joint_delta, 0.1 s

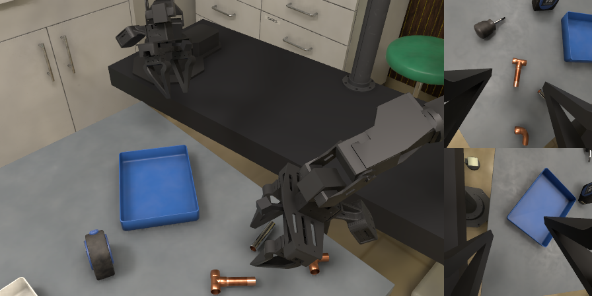R joints 46 -15 125 8 43 115, 293 -202 162, 25 39 -89, 92 20 35, 66. L joints 33 17 92 17 43 151, 478 150 135, 29 -43 -86, -80 -60 2, 66. Camera 815 356 663, -58 -48 -66, -64 77 0

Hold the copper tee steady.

L512566452476477540500
